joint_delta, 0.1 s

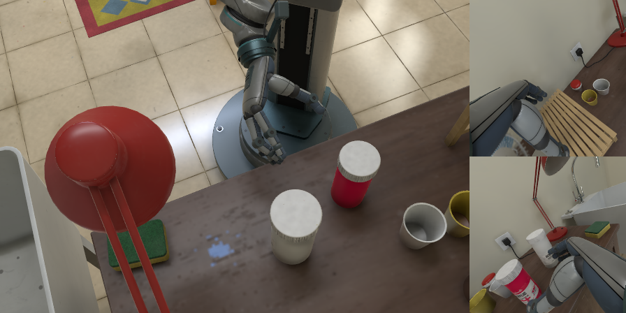R joints 151 5 44 129 6 52 26, 476 137 113, 29 86 -42, 95 -32 0, 93, tips 15 -8 122, 21 102 120, 4 102 123, -13 103 120, -29 100 99. L joints 134 90 104 104 -31 -159 100, 364 476 304, 0 0 -100, -89 -45 0, 93, tips 15 10 122, 21 -103 119, 4 -105 123, -13 -106 119, -28 -102 98. Torso joints 634. Camera 871 211 782, -42 -21 -88, -33 94 -6

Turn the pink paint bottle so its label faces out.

R508417543463605546484500i500500500m500500500l500500500 L500498500499502498503500
